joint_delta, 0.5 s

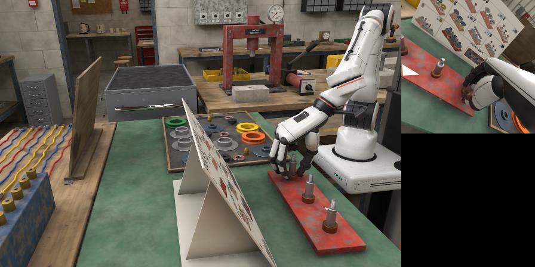R joints -47 -1 118 -54 53 59, 476 320 44, 0 -1 -100, 100 -3 0, 21, tips 21 47 176, 33 89 177, 9 90 177, -15 60 79, -31 59 72. Torso joints 347. Base. Camera 854 1090 501, -12 -92 -37, -99 14 -3

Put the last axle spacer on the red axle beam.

R500501503498496507486t500506498i500497499m500496498r500500500l501500500 B500500500
